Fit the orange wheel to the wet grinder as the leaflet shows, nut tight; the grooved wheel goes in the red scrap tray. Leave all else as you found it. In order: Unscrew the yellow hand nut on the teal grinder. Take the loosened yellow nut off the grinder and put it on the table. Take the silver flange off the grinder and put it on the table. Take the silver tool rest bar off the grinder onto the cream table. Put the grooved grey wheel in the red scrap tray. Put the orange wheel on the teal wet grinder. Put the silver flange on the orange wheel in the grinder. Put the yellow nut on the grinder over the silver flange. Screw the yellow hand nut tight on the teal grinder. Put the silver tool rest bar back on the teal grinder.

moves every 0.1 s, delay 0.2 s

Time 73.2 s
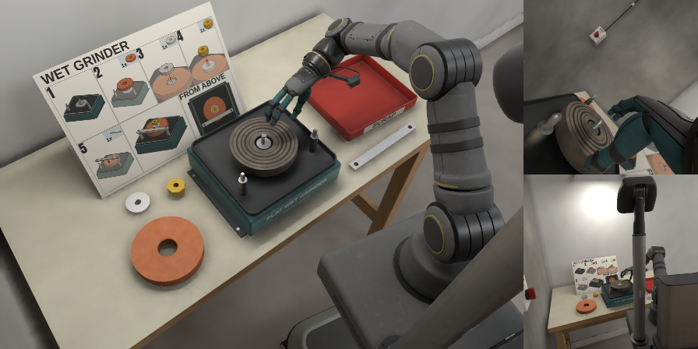C554 R512681419463586466436450441069t513498604i520581606m505580605e572619388

hold
R501503500
R500507500
R500513500
R500518500
R499521499
R499522499
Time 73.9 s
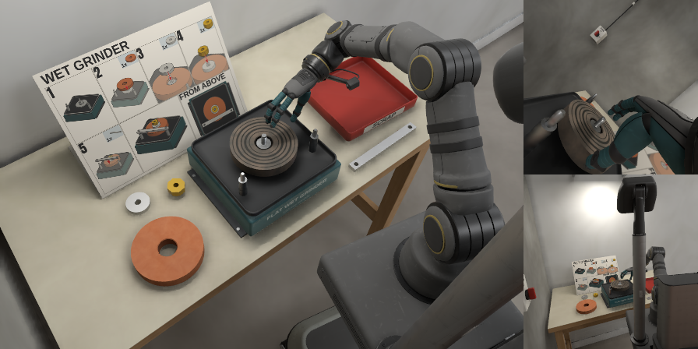C554 R512683419463586466436450441069t513498604i520581606m505580605e572620389

R498519498
R499515498
R499511499
R499507499t500503500i500498500m500497500
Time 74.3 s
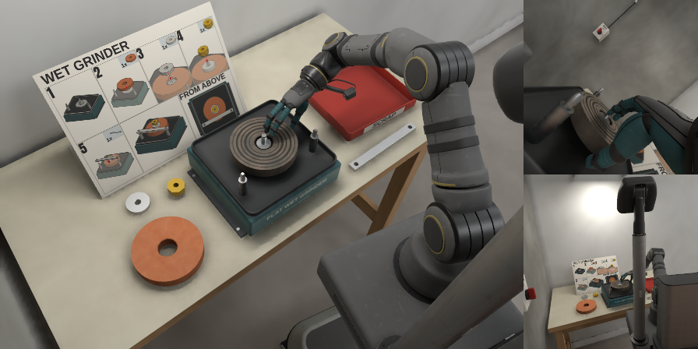C554 R512690418463586466436450441069t513498604i520581606m505580605e571622391

Rt500509500i500493500m500491500
R498503499499500501500t500512500i500489500m500488500
R498502499498500502500t500502500i500501500m500499500
R499502499497500503500t500503500i499500500m500498500
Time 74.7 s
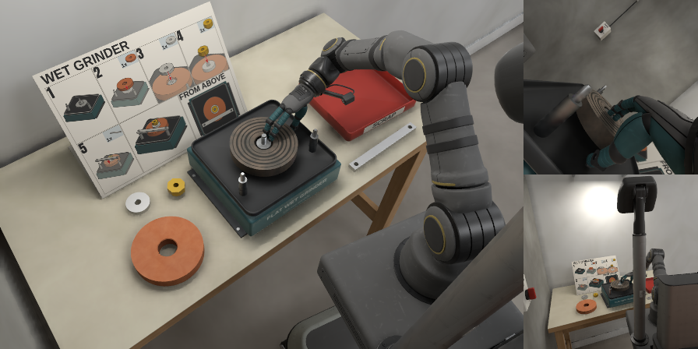C554 R511693418463587466436450441064t513502605i520578606m505578605e571623392

R498501498497500503500
R497500497497500503500t500506500i500495500m500494500
R497499497497500503500
R497499497497500503500t500506500i500496500m500495500
